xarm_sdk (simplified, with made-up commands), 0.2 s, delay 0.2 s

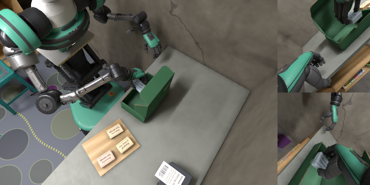R 449 59 922, 27 0 -96, -2 100 -1, 39, tips 16 20 125, 21 77 125, 4 71 126, -13 70 122, -28 70 109. L 370 296 890, 7 -1 -100, -98 19 -7, 52, tips 15 -13 124, 21 -80 125, 4 -80 125, -12 -81 121, -27 -82 109. Base. Camera 754 -345 1755, -28 38 -88, 80 61 1
right.set_servo_cartesian([448.7, 58.7, 922.2, -179.6, 15.6, -179.0])
right.set_gripper_position(346)
right.move_thumb(15.7, 19.9, 124.8)
right.move_index(20.8, 76.8, 125.2)
right.move_middle(4.0, 71.1, 125.8)
right.move_ring(-12.8, 70.3, 122.4)
right.move_little(-27.6, 70.2, 109.5)
left.set_servo_cartesian([369.6, 296.4, 890.1, -175.9, 0.2, -100.7])
left.set_gripper_position(459)
left.move_thumb(15.1, -13.1, 124.2)
left.move_index(20.6, -79.8, 125.3)
left.move_middle(3.8, -80.1, 125.4)
left.move_ring(-12.5, -80.5, 121.3)
left.move_little(-27.3, -82.4, 109.3)
base.move(0.0, 0.0, 0.0)

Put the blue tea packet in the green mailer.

right.set_servo_cartesian([489.9, 103.9, 884.2, -180.0, 15.8, -179.3])
right.set_gripper_position(310)
right.move_thumb(14.8, 23.9, 124.3)
right.move_index(20.8, 77.0, 125.2)
right.move_middle(4.1, 69.4, 124.9)
right.move_ring(-12.6, 68.5, 122.1)
right.move_little(-27.6, 70.1, 109.4)
left.set_servo_cartesian([369.8, 296.2, 890.2, -175.9, 0.1, -100.7])
left.set_gripper_position(457)
left.move_thumb(15.4, -13.4, 124.1)
left.move_index(20.6, -80.0, 125.3)
left.move_middle(3.8, -79.5, 125.4)
left.move_ring(-12.4, -80.3, 121.4)
left.move_little(-27.4, -82.6, 109.3)
